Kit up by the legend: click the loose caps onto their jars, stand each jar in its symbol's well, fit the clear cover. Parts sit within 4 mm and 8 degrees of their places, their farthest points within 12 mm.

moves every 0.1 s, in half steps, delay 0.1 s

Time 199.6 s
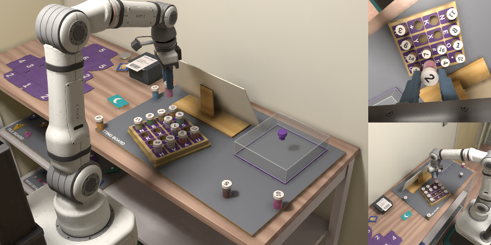C536 R473702568500600500471500596028e423610496

R444590457
R448594461
R459590470
R474578480
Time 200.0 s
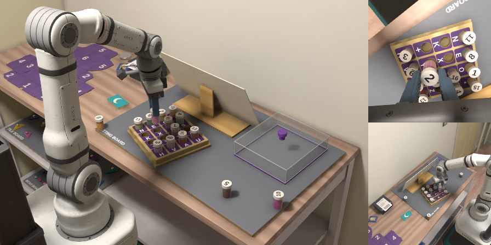C536 R463719561500600500470500596028e422610494

R487556491
R496532496
R500514500
hold
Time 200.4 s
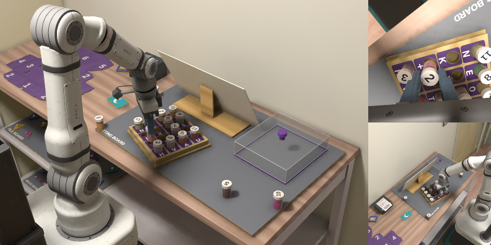C536 R461729559500600500471500596028e424611498

hold
R500498500
hold
R500506500
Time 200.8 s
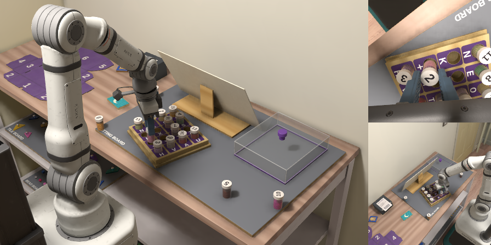C536 R461729559500600500471500596028e424611498

R500518500
R500528500
R500528500
R500520500
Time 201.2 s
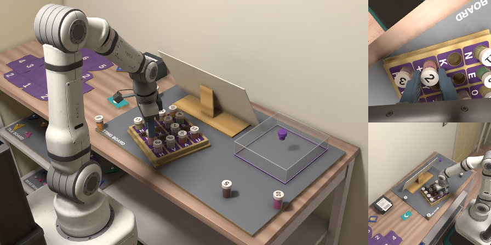C536 R461734559500600500471500596028e426611501

hold
R500502500
hold
hold
